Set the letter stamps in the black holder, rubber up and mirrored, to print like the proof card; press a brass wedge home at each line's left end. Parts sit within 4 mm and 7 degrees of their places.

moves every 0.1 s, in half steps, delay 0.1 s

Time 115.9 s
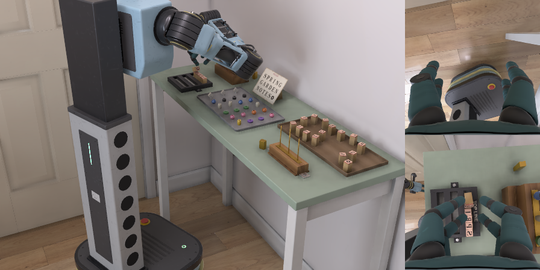C528 R499680746482587545593500538024t519480631i519520631m481518630r481482630e536650654 L389793741500600500595500530112t519566631i519434631m481434631r481566631e376663743

R613496373498526500500e555488358
R613500373498526502500e544480352
R613500373498526502500
R614502371498524500500
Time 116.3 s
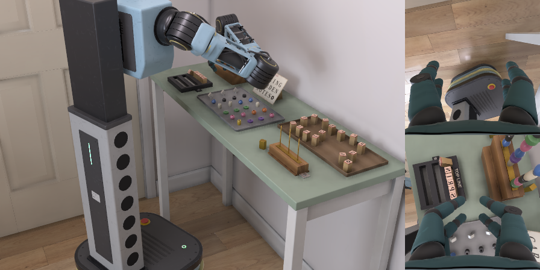C528 R519679725489587548597500523024t519480631i519520631m481520631r481480631e547649631 L389793741500600500595500530112t519566631i519434631m481434631r481566631e376663743

R614502371498524500500
R614502371496526499500
R614500371496526499500
R613500373498526500500
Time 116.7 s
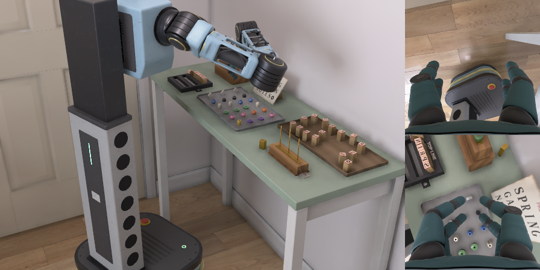C528 R538679703496587548600500508024t519480631i519520631m481520631r481480631e549640604 L389793741500600500595500530112t519566631i519434631m481434631r481566631e376663743

R613500373498526500500
R611500373498526500500
R611498373498526500500
R613498373498526500500e453382445
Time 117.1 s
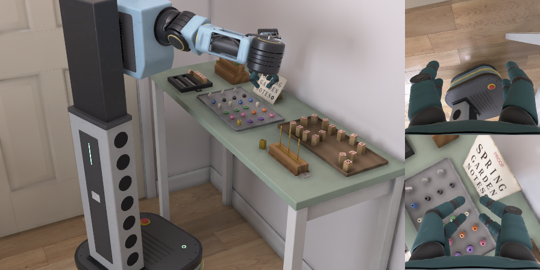C528 R558679681503588548600500493024t519480631i519520631m481520631r481480631e544619583 L389793741500600500595500530112t519566631i519434631m481434631r481566631e377663743

R613498373498526500500e454406459
R613498373500526500500
R613498373498526500500
R613498373498526498500
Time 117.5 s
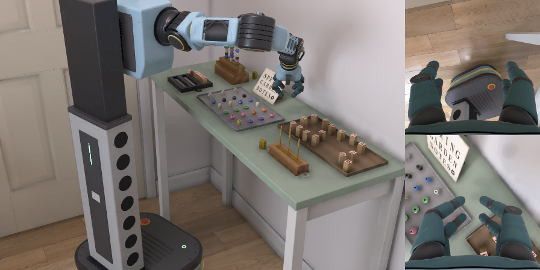C528 R578679660510588547598501478024t519480631i519520631m481520631r481480631e536601575 L389793741500600500595500530112t519566631i519434631m481434631r481566631e376663743

R611500373498526500500
R611498373498526500500
R611500373498526500500
R609500372498526498500
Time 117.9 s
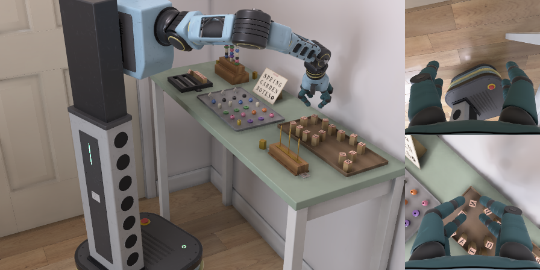C528 R598679638517588544593501463024t519480631i519520631m481520631r481480631e533598572 L389793741500600500595500530112t519566631i519434631m481434631r481566631e377663743

R607504376498526498500
R598514388498524500500
R584526404498520500500
R558540433498514500500
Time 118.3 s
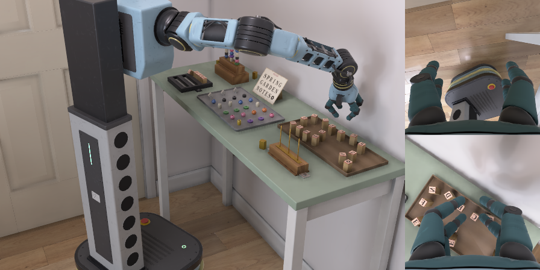C528 R616680617523588542587501450024t519480631i519520631m481520631r481480631e535602573 L389793741500600500595500530112t519566631i519434631m481434631r481566631e377663743

R533546462498510500500
R511536486
hold
hold
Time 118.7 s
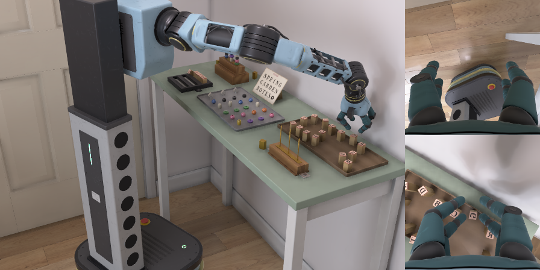C528 R623687610525588540584501446024t519480631i519520631m481520631r481480631e539609576 L389793741500600500595500530112t519566631i519434631m481434631r481566631e377663743

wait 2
R498498500
hold
R496498501
hold
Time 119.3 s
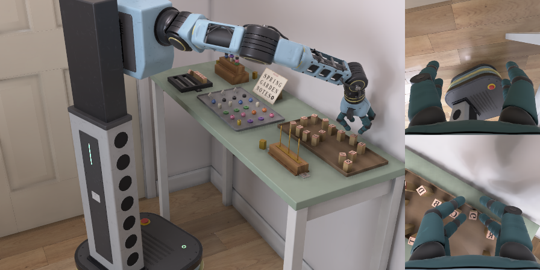C528 R622687610525588540584500445024t519480631i519520631m481520631r481480631e539609576 L389793741500600500595500530112t519566631i519434631m481434631r481566631e377663743

hold
hold
R498504500500500498500
R498510498
R498518498
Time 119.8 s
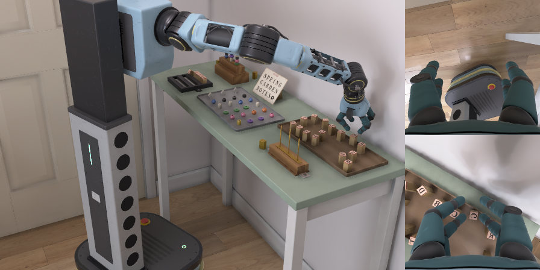C528 R622687611525588540584500445024t519480631i519520631m481520631r481480631e539609576 L389793741500600500595500530112t519566631i519434631m481434631r481566631e377663743

R498524500
R498522500
R498518502
hold
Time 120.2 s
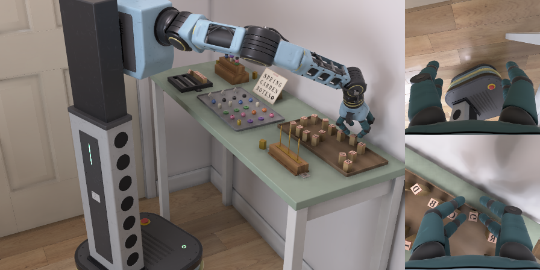C528 R622691610526588540584500446024t519480631i519520631m481520631r481480631e539611576 L389793741500600500595500530112t519566631i519434631m481434631r481566631e377663743

hold
hold
Rt500505500i500495500m500496500r500505500
hold
